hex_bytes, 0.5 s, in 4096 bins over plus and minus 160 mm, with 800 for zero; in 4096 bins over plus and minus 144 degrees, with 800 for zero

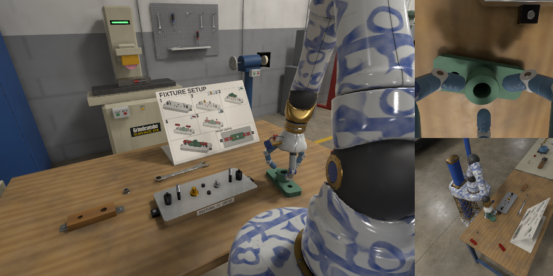R 231 402 603, -9 99 4, 8 -3 100, 50, tips 0 -33 134, 28 17 134, -28 16 134. Base. Camera 449, -2 41 91, 100 4 0

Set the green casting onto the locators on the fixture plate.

7E27F58F87FE7FB7FFA68800800800800800800800800800800800800
